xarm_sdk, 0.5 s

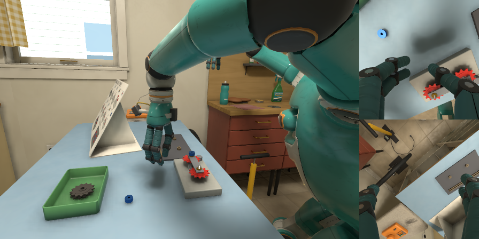R 478 -167 341, 0 0 -100, 0 100 0, 126, tips 0 -75 146, 12 74 147, -12 74 147. L 480 335 96, 0 0 -100, 2 -100 0, 28, tips 0 23 146, 12 -22 147, -12 -22 147. Base. Camera 253 725 318, 40 -88 -26, -91 -42 3
right.set_servo_cartesian([478.4, -166.7, 340.7, 179.9, 0.2, -180.0])
right.set_gripper_position(850)
right.move_thumb(0.0, -74.9, 145.6)
right.move_index(11.5, 73.6, 146.7)
right.move_middle(-11.5, 73.6, 146.7)
left.set_servo_cartesian([480.1, 335.0, 96.4, 179.8, -0.1, 1.3])
left.set_gripper_position(189)
left.move_thumb(0.0, 23.0, 145.7)
left.move_index(11.5, -22.4, 146.7)
left.move_middle(-11.5, -21.9, 146.6)
base.move(0.0, 0.0, 0.0)

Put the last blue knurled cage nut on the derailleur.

right.set_servo_cartesian([478.3, -166.8, 341.1, 179.9, 0.2, -180.0])
left.set_servo_cartesian([511.6, 404.3, 77.2, 179.6, -0.3, 64.2])
left.move_index(11.5, -23.0, 146.7)
left.move_middle(-11.5, -21.8, 146.7)
base.move(-0.1, 0.0, 0.0)
